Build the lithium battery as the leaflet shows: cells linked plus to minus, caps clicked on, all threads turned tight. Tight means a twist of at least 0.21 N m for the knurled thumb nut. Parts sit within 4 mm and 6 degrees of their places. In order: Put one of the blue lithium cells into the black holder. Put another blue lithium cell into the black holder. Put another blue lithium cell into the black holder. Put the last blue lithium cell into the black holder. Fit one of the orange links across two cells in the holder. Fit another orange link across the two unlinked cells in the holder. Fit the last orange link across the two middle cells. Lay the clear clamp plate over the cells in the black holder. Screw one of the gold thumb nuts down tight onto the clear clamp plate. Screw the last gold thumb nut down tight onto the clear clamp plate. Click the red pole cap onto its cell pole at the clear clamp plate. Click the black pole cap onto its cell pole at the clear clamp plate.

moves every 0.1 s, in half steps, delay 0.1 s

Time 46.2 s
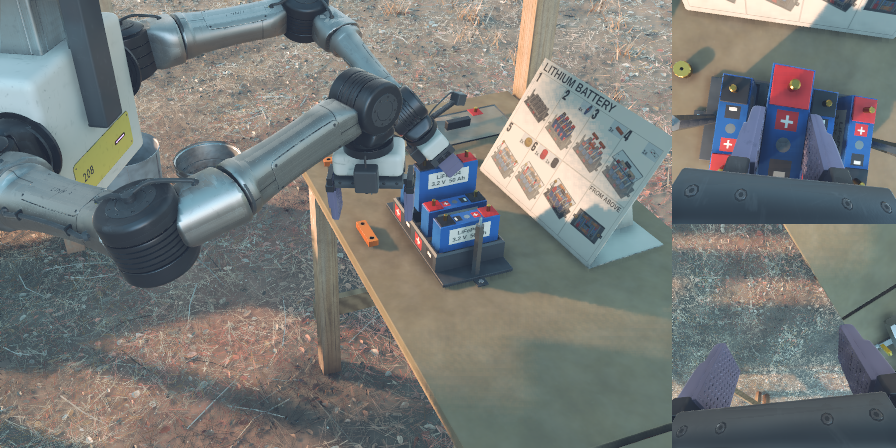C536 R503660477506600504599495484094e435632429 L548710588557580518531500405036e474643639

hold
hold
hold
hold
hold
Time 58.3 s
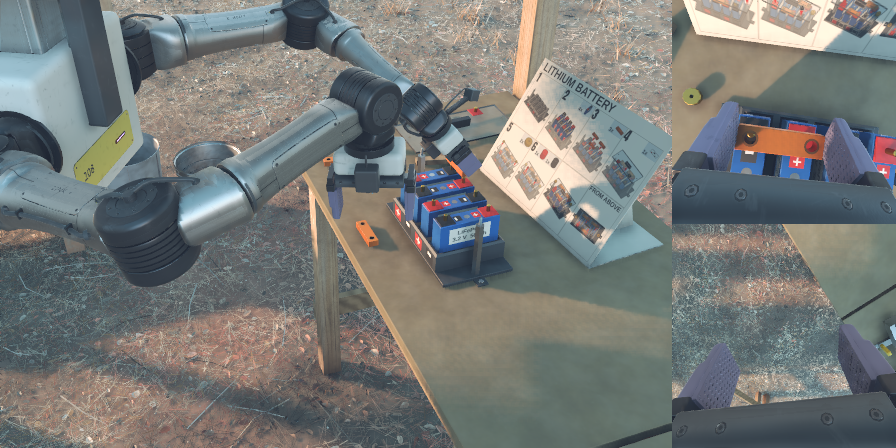C536 R503660477506600505599495484094e435631429 L557712598558579519531500405079e473648641

L500520500
L500520500
L500518500
hold
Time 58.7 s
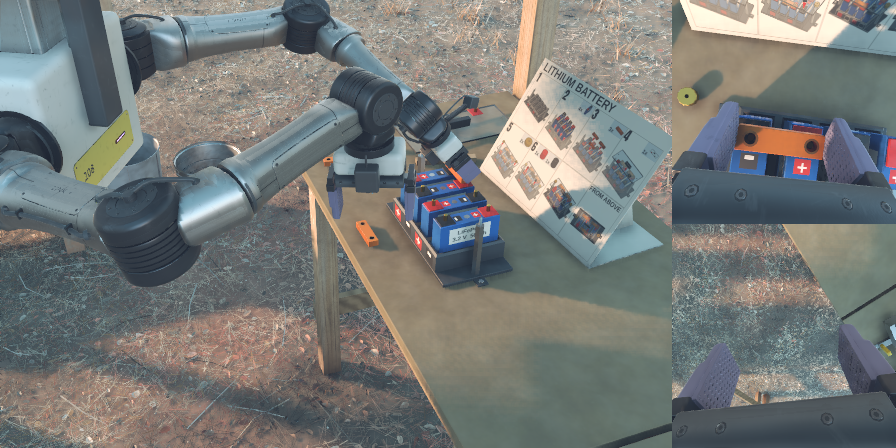C536 R503660477506600505599495484094e435631429 L557717598558579519531500405079e474651640

L500502500
hold
hold
L500502500499500499510
hold
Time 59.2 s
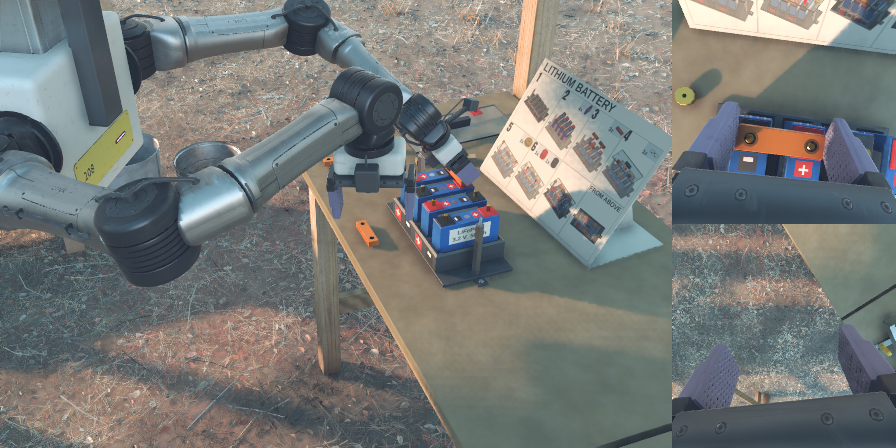C536 R503660477506600505599495484094e435631429 L557718598558579519531500405079e474651640

hold
hold
hold
hold
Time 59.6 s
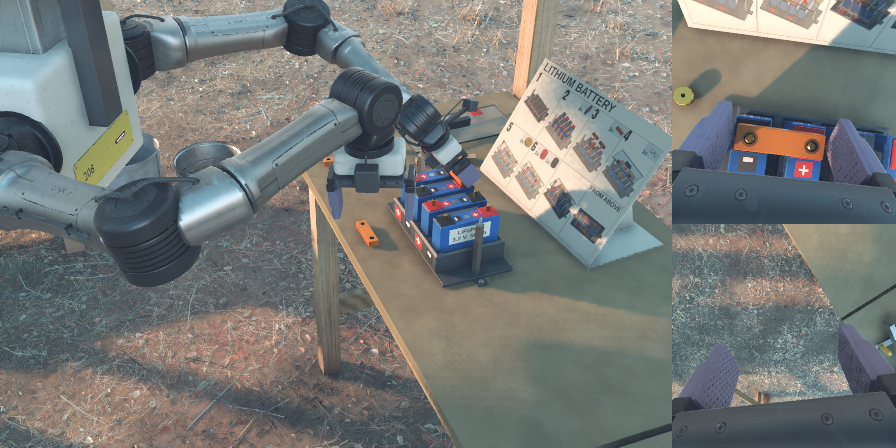C536 R503660477506600505599495484094e435631429 L557718598558579519531500405089e474651640

L499488501
L497468503500498500500
L491446508500494500505
L481434517500488500500
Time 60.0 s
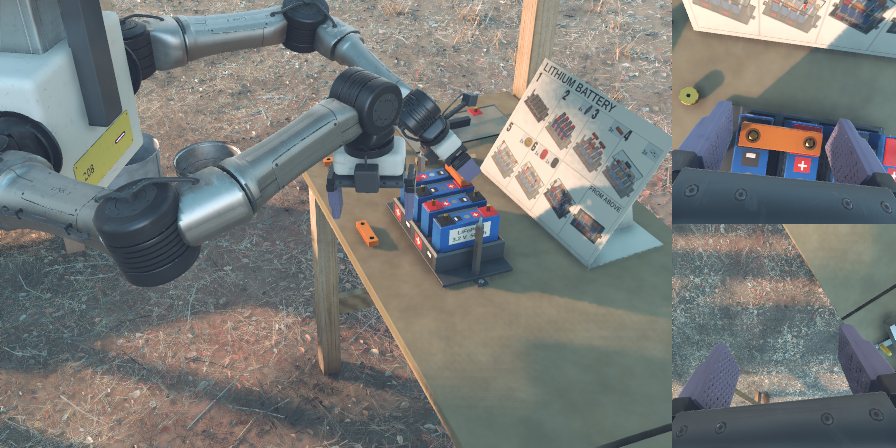C536 R503660477506600505599495484094e435631429 L556712599558579520533500406089e473648642

L464440535499478501500e481464536
L448458550499468501500e478466538
L430482563501458501500e471484548
L414502575501450501500e468496551
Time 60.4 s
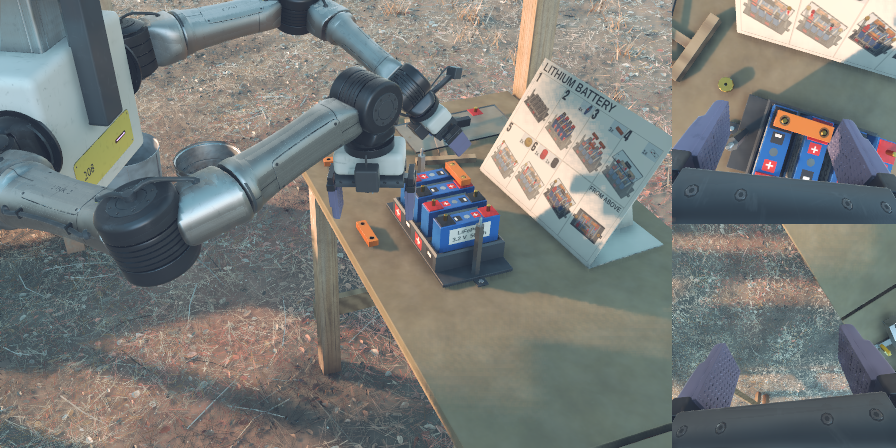C536 R503660477506600505599495484094e435631429 L548702607553579529549499413094e469642648

L405512583500444500500
L403516587500442500500
L403516587501440501500
L403518584501442501500
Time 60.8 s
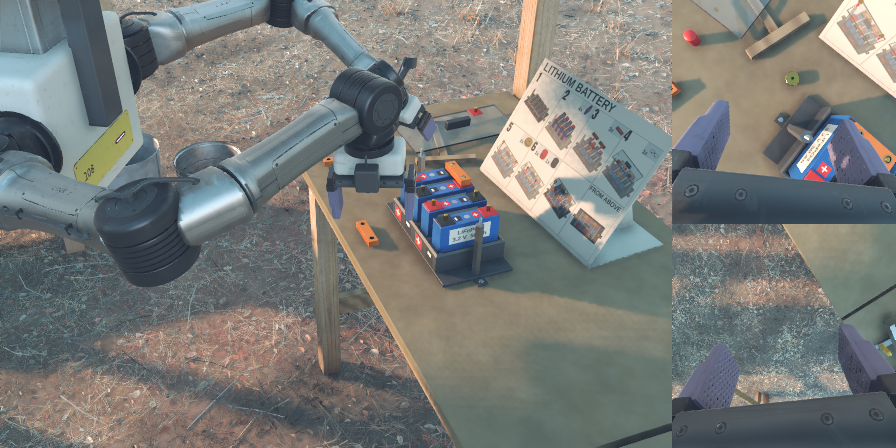C536 R503660477506600505599495484094e435631429 L528704624538579548579499439094e461643660

L402518583500442500500
L401518581500442500500e446508551
L405524577501444501500e449508545
L416532571501450501500e453512540
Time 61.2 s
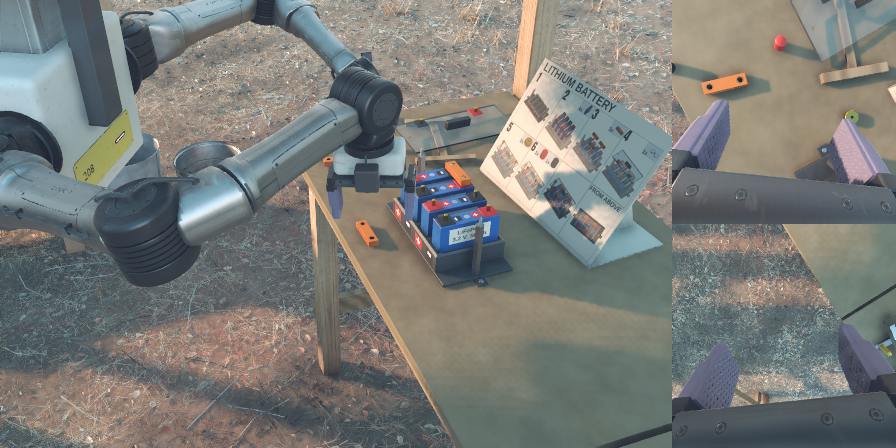C536 R503659477506600505599495484094e435631429 L508708641516579559597499476094e451645672

L427548560500458503500
L438560548499466501500
L456572534500474500500
L470580524500482500500
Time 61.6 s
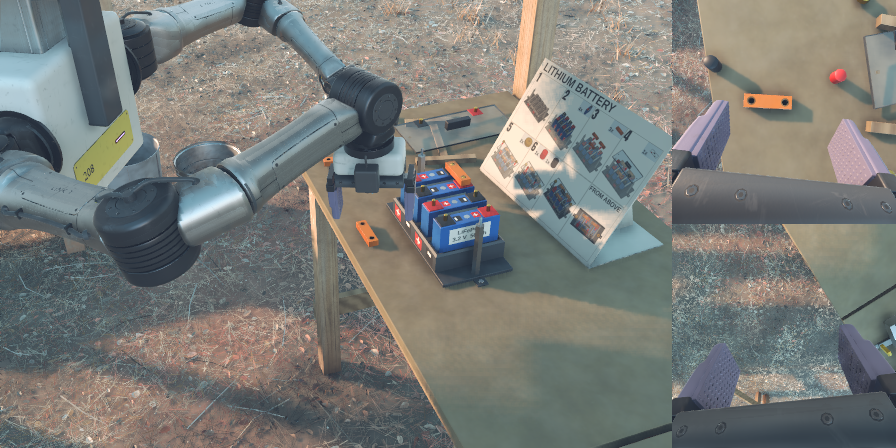C536 R503660477506600505599495484094e435631429 L493718653498579561600500504094e442649678

L482578513500488500500
L493562507
L499538501
L500516500
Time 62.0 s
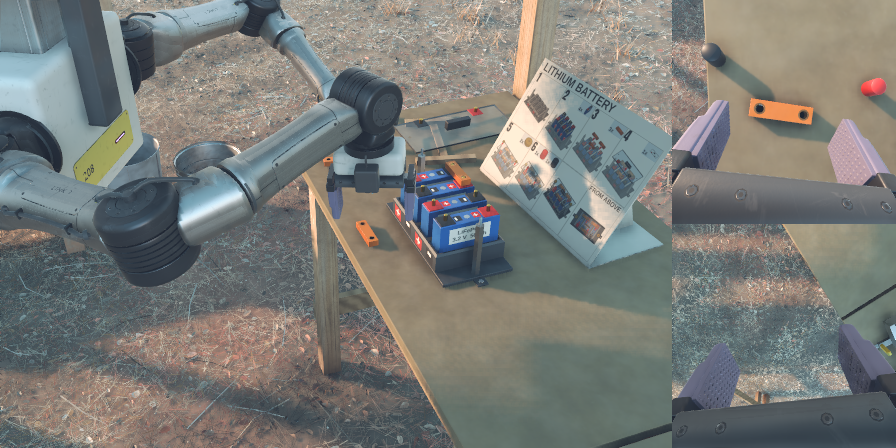C536 R503660477506600505599495484094e435631429 L490734656493579561599500512094e444655677

hold
hold
hold
L501512510
L500528518e503504497
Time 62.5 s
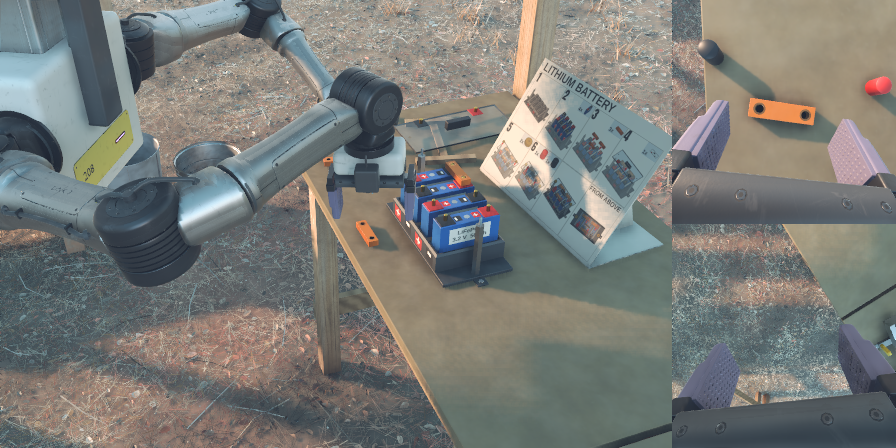C536 R503660477506600505599495484094e435631429 L490734656493579561599500512094e444655677

L499538525501498501500e504508496
L499538525e504508496
L497534524
L498528518
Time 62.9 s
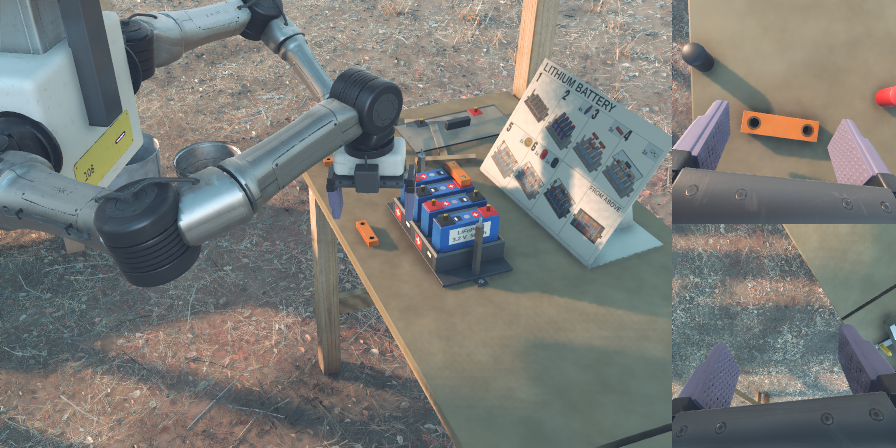C536 R503660477506600505599495484094e435631429 L490742661492579561599500512094e444657676

L498516510
hold
hold
L500500500500500500460
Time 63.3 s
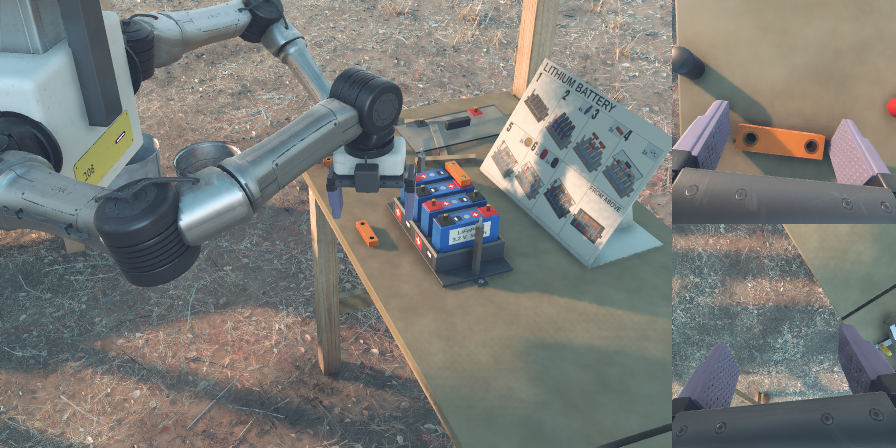C536 R503660477506600505599495484094e435631429 L489745663492579561599500512094e444657676

L500500500500500500460
L500500500500500500460
L501500499500500500460
L500500500500500500460
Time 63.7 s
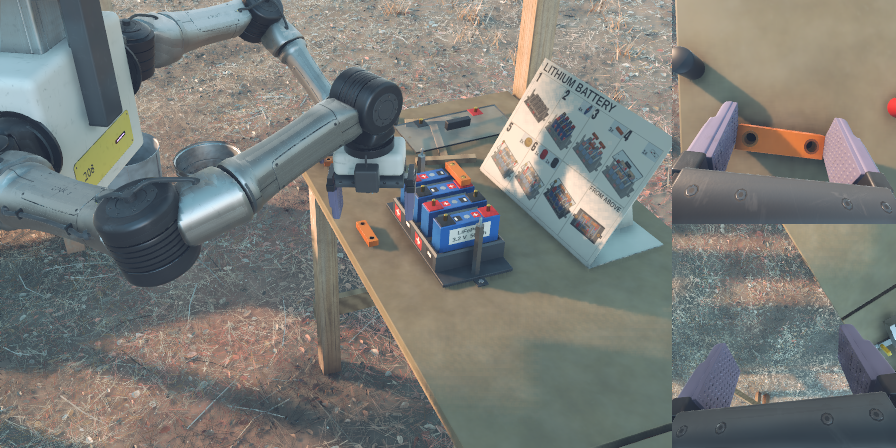C536 R503660477506600505599495484094e435631429 L490745663492579561599500512079e444657676

L500500500500500500490
L500500500500500500490
L500500500500500500490
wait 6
L501476499
L501450499
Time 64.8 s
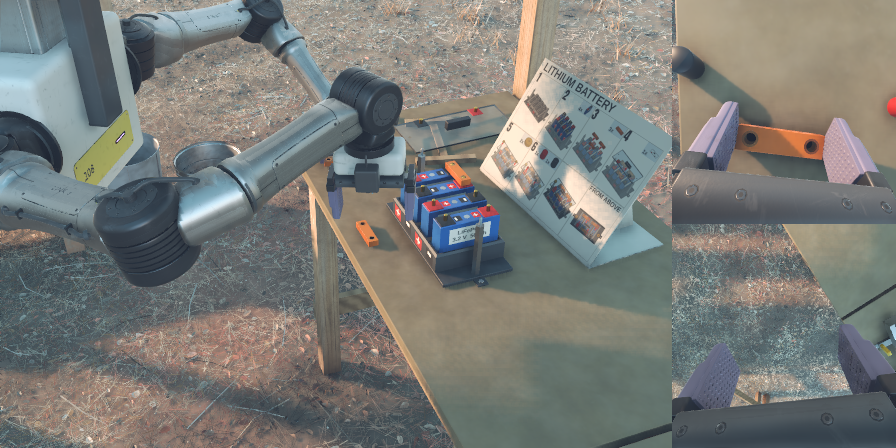C536 R503660477506600505599495484094e435631429 L489745663492579561599500512079e444657677

L506426495500504500500
L509412489500506500500
L517406480500508500500
L524412473500512500500
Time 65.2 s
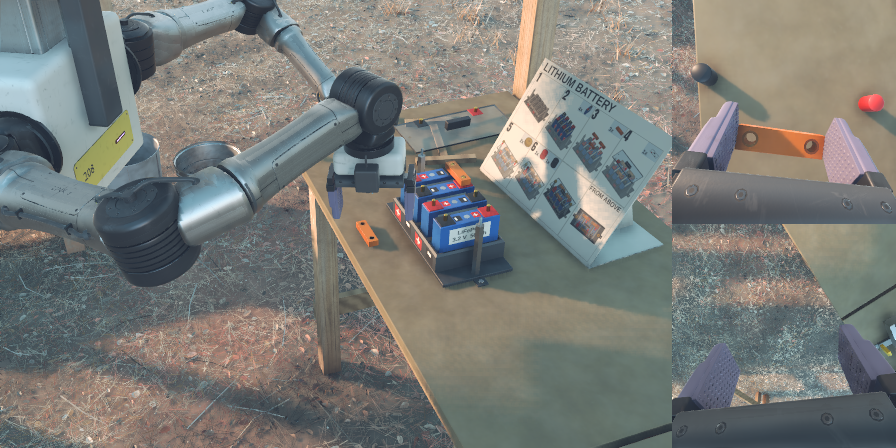C536 R503660477506600505599495484094e435631429 L491728661494579561600500509079e439652680

L533422465500516500500e513474494
L539432457501518501500
L545440449501522501500
L551452440500526500500
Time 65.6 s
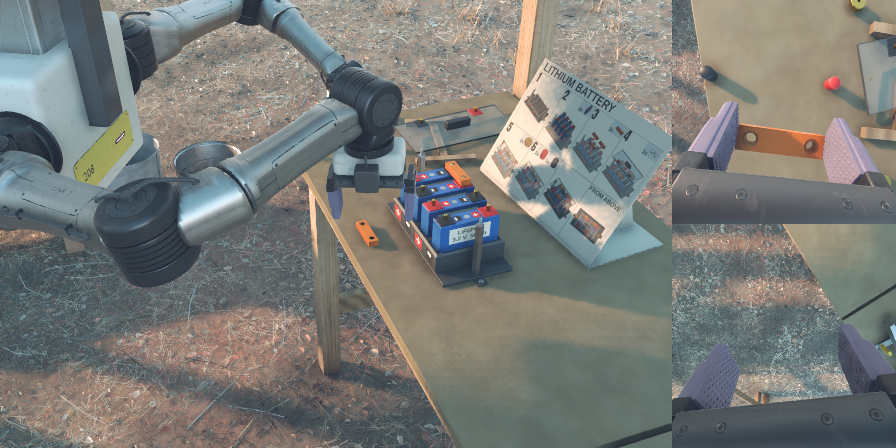C536 R503660477506600505599495484094e435631429 L497714655500579561600500499079e442648679

L557462432500530500500
L566470424500534500500
L574480415499536499500
L577490409499540499500e561484437
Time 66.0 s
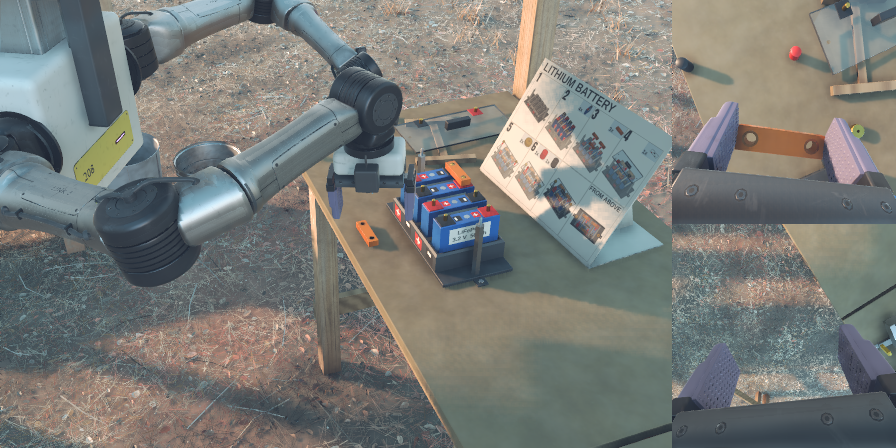C536 R503660477506600505599495484094e435631429 L509705641513579560597501478079e451645671

L580494407500542500500e560484432
L582494405500542500500
L582496402500542500500
L582498402499542499500
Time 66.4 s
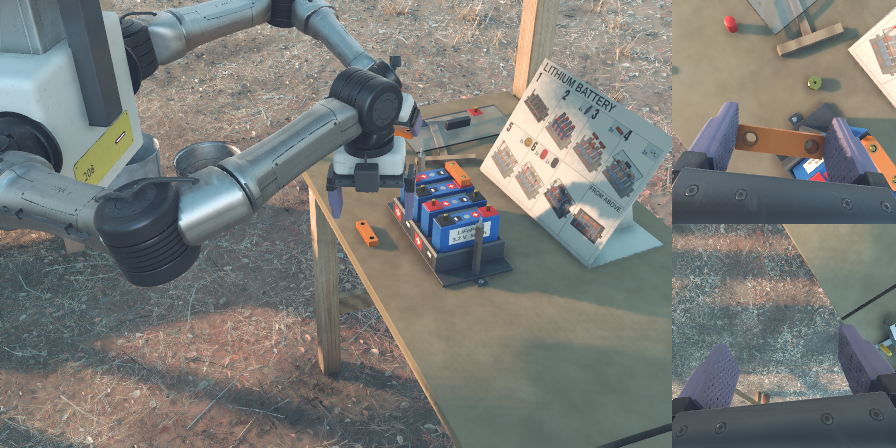C536 R503659477506600505599495484094e435631429 L528703618532579552585501447079e466643653

L582496402499542499500
L582496402499544499500
L580496401499544499500e537498421
L580496401500542500500
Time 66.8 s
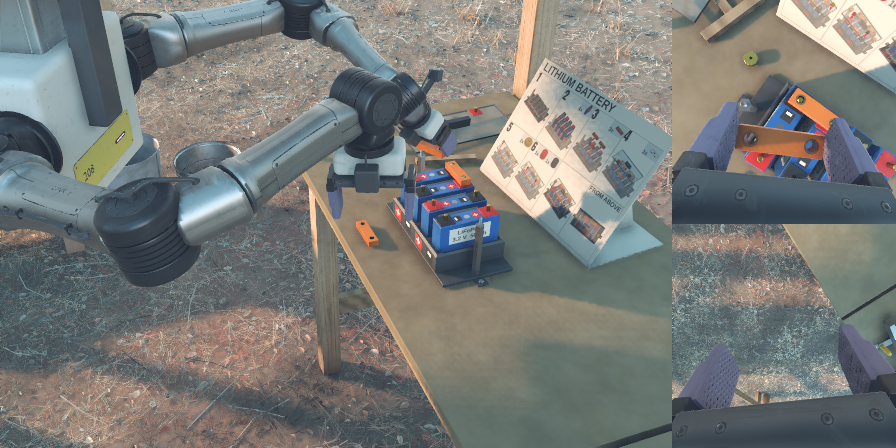C536 R503660477506600504599495484094e435631429 L543702600545579541567501426079e473643642

L579494402500542500500
L576500408499540499500
L562518425499532499500
L542538448499522499500
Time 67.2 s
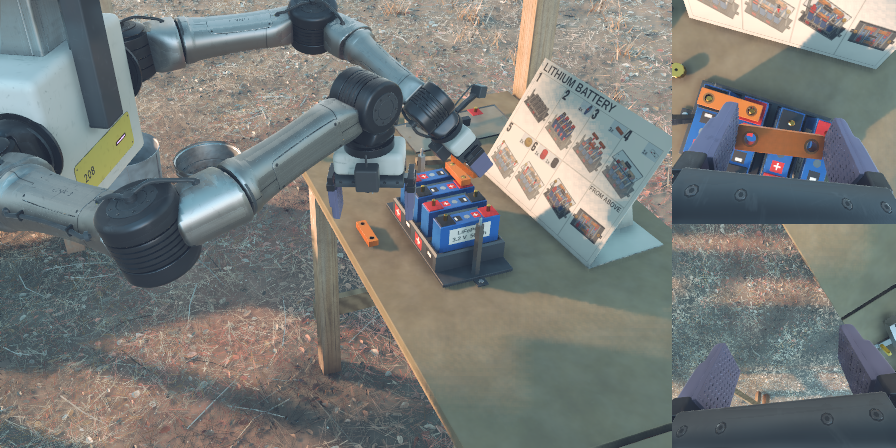C536 R503659477506600504599495484094e435632430 L561702577556580524539501408079e480646620

L521546473500514497500
L509544492
L501528501
L501510501
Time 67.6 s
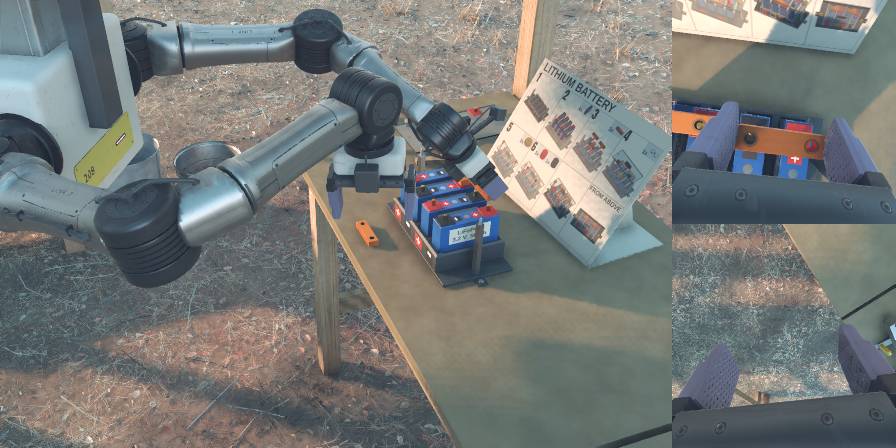C536 R503660477506600504599495484094e435632430 L566710571558579519531501405079e481651616

hold
hold
L500510503499500501500
L498518504
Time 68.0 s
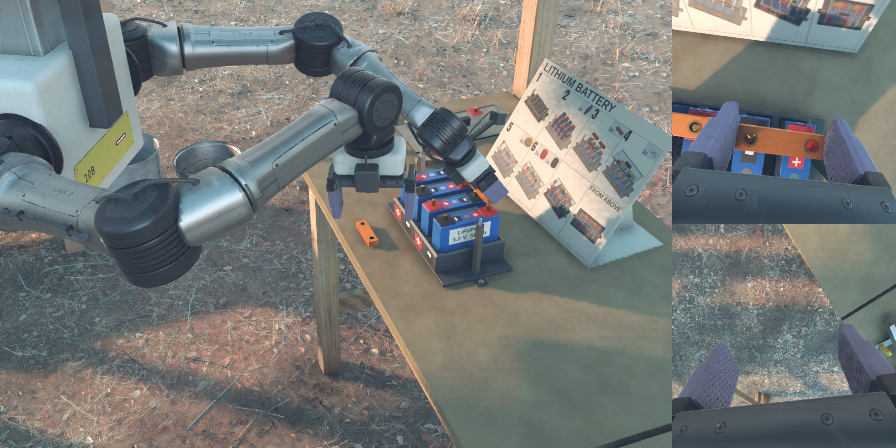C536 R503660477506600505599495484094e435632430 L566711571558579519531500405079e481652615

L498522504
L500520503
L500520500
L501516499
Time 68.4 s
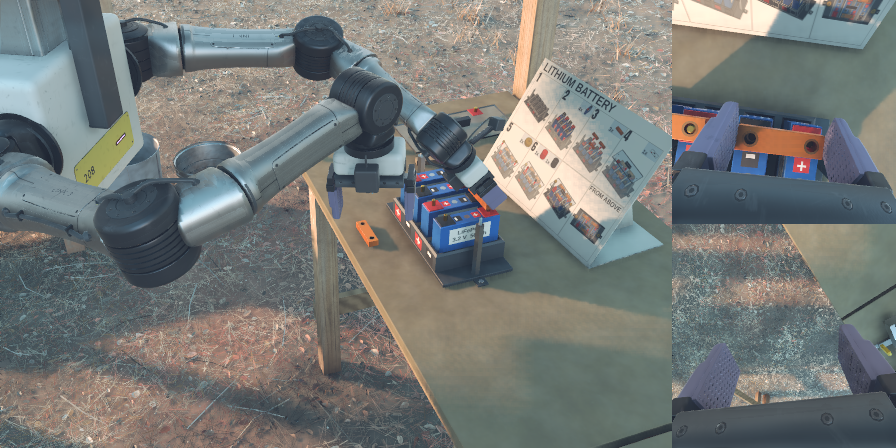C536 R503660477506600505599495484094e435632430 L566716572558579519531500405079e481655615

L500510500
L500504500
hold
hold
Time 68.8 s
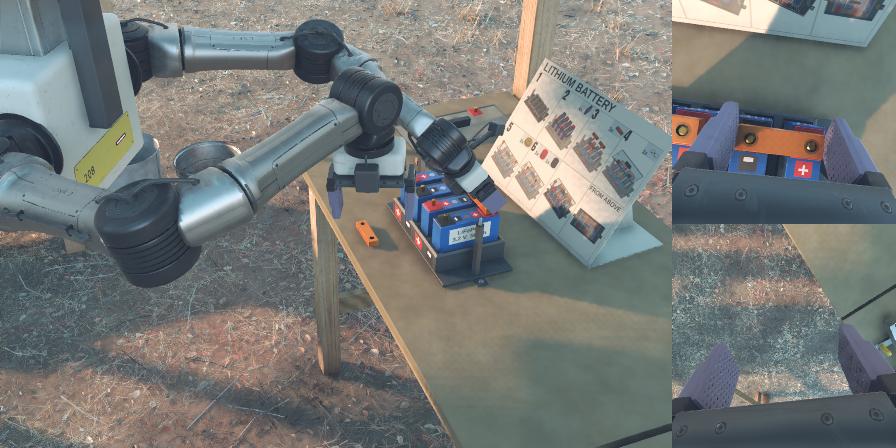C536 R503660477506600505599495484094e435632430 L566717572558579519531500405079e481655614

L500502500499500501510
hold
hold
hold
L500502500500500500500
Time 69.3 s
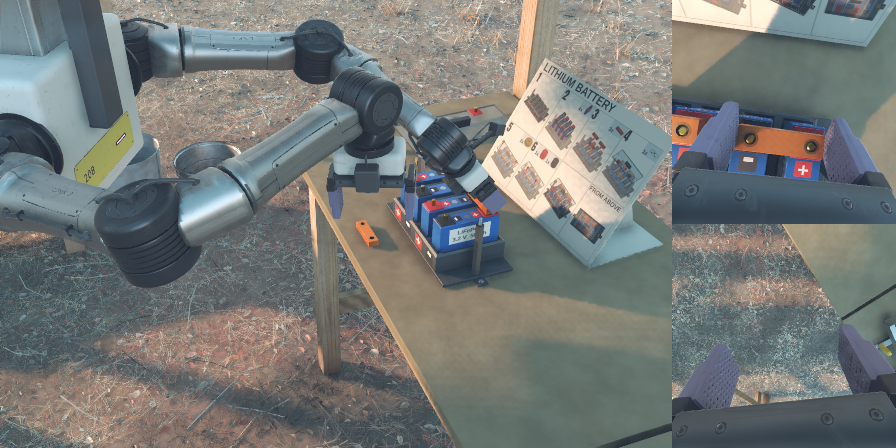C536 R503660477506600505599495484094e435632430 L566717572557580519531500405081e481655614

hold
L500496500
L500482500
L500466500
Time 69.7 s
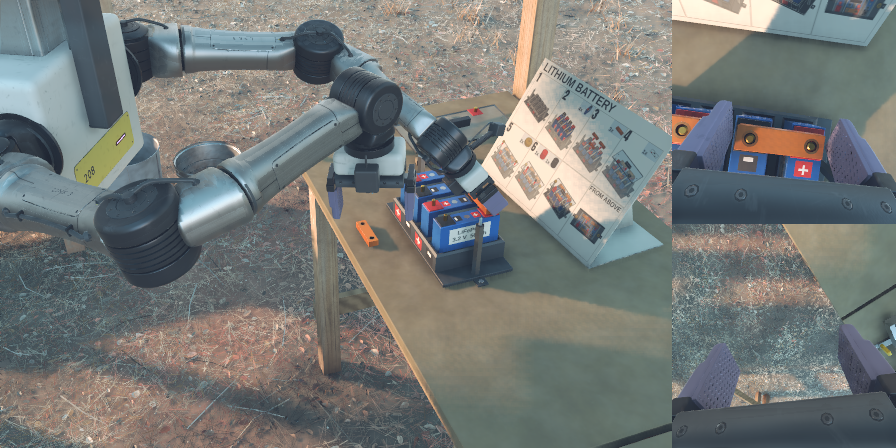C536 R503660477506600505599495484094e435632430 L566717572557580519531500405089e481655614

L501448501
L501438501
L500446500e501462507
L500462500e501472501
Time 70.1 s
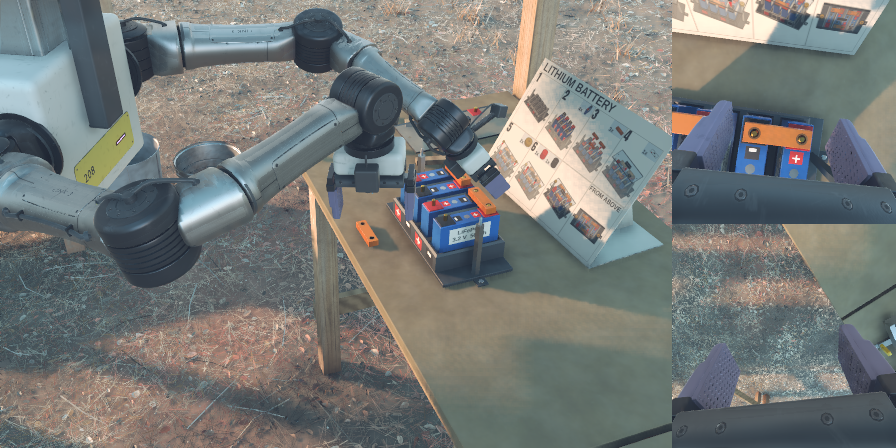C536 R503659477506600505599495484094e435632430 L566705572557580519531500405089e481648617

L500482500
hold
hold
L500500500
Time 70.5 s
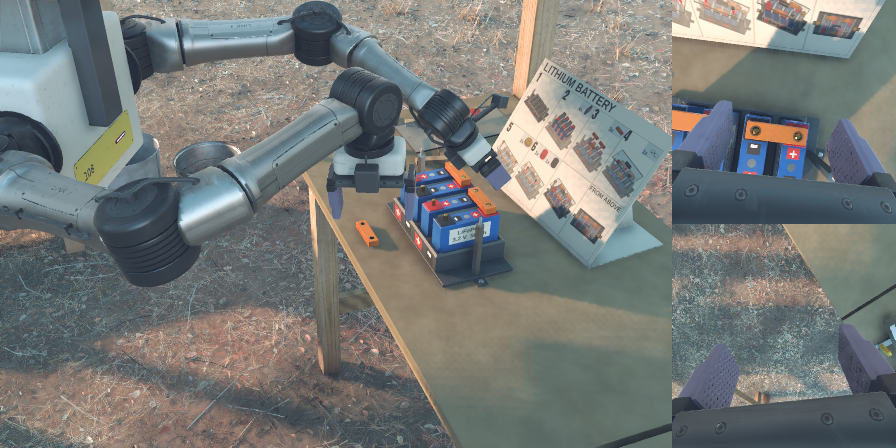C536 R503660477506600505599495484094e435631429 L566703572557580519531500405089e481646617

B500501499
B496507490
B489517475
B482530458
B475540444
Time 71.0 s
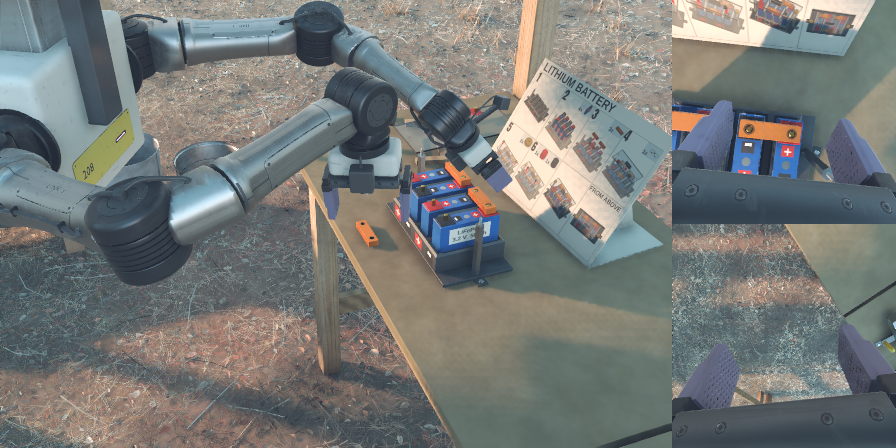C536 R498659475506600504598495480094e425631432 L565703567558580516527500404089e483646616

B470545435
B466545432
B466541436
B469533446
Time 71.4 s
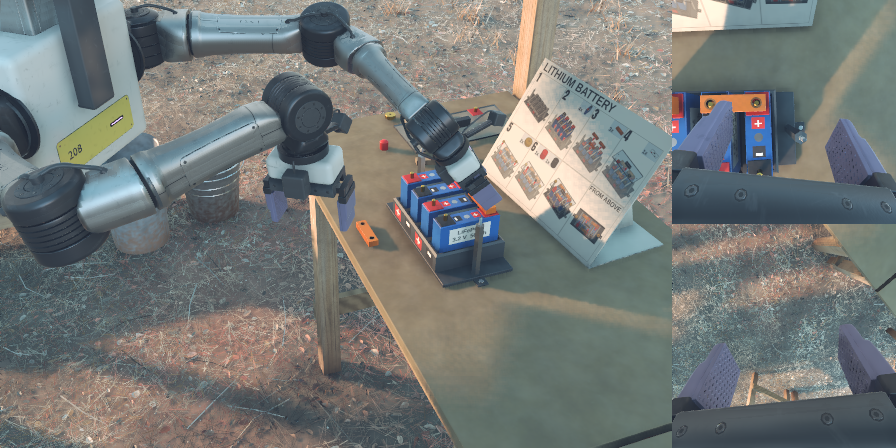C536 R474660474507600503592495462094e393631445 L557703551560580505508500400089e485646614

B476523459
B486513476
hold
hold
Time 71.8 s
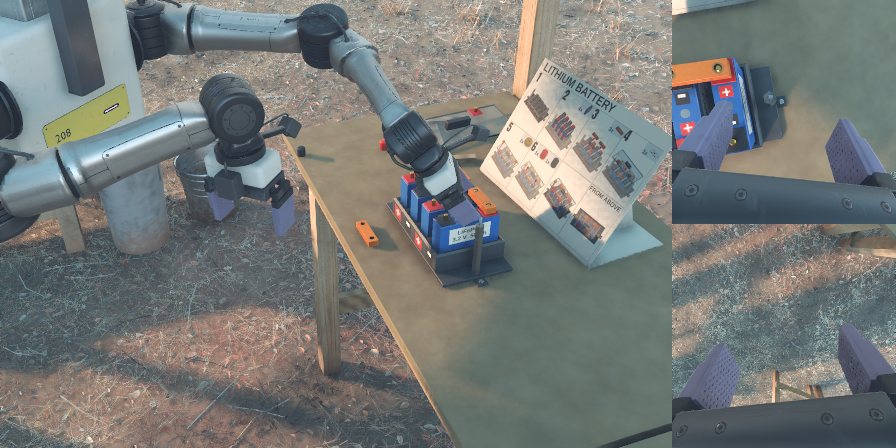C536 R459660474507600502588495452094e379631452 L550703542560580499498500400089e485646613

hold
hold
hold
hold
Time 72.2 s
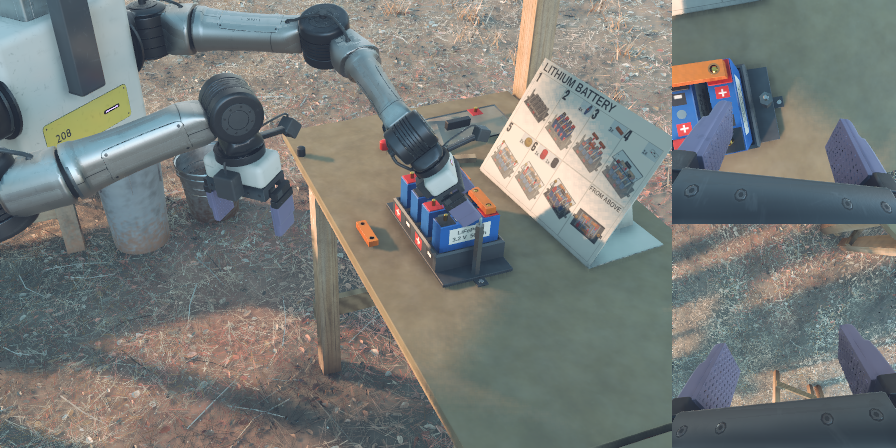C536 R460660473507600502588495453094e380631451 L550703542560580499498500400089e485646613

hold
hold
L484510512500496500505
L466522528500494500500
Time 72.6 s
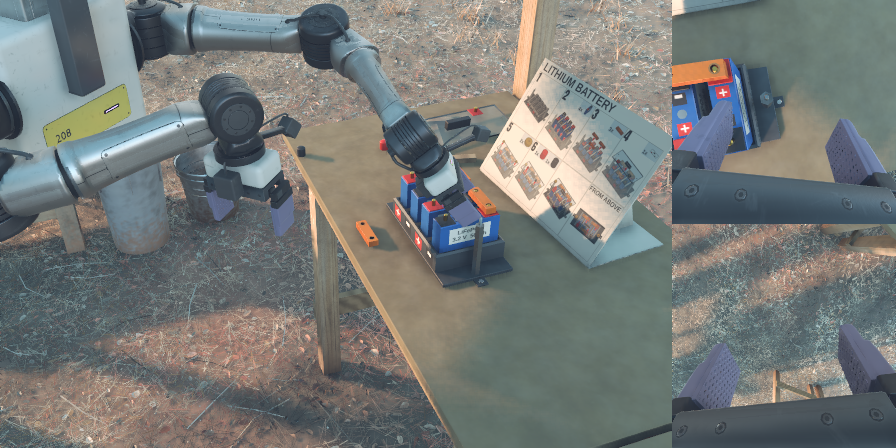C536 R460660473507600502588495453094e380631451 L550703542560580499498500400089e485646613

L445536544500490500500
L431544554500486500500
L420550561501484501500
L417552564500482503500e501512558
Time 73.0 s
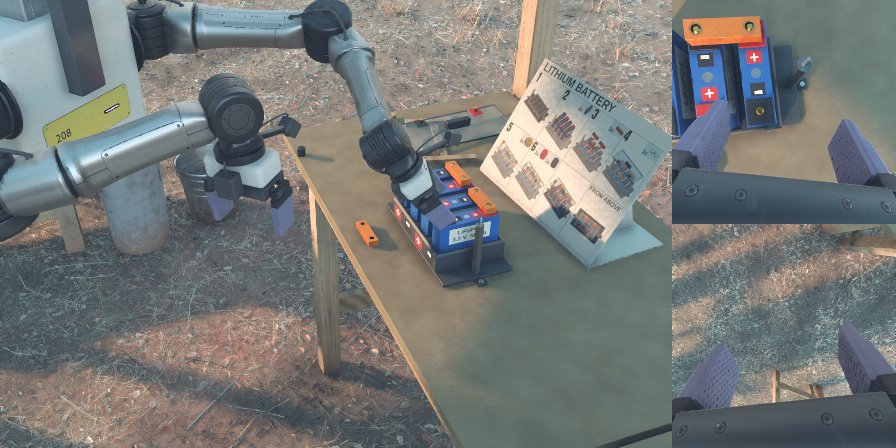C536 R460660474507600502588495453094e380631451 L538711552561579504506500400094e486648623

L417554566500482503500e500514548
L417554566501482501500e497520548
L416554565500482500500e496524544
L416554562499482501500e495526539
